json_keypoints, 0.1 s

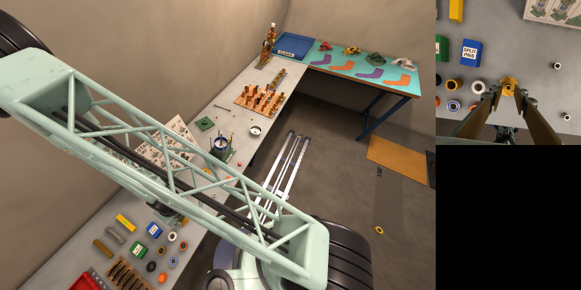R 231 396 851, 0 0 -100, 82 -58 0, 36. Base. Head -2 55. Camera 52 207 1761, 58 -2 -82, -4 -100 0
{"arm": {"points": [231.0, 396.0, 970.6, 208.2, 411.8, 850.6, 253.6, 379.5, 850.6]}, "base": [0.0, 0.0, 0.000], "head": [-0.038, 0.955]}

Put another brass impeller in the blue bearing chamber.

{"arm": {"points": [230.8, 395.6, 957.4, 208.1, 411.6, 837.4, 253.5, 379.3, 837.4]}, "base": [-0.1, 0.0, 0.000]}
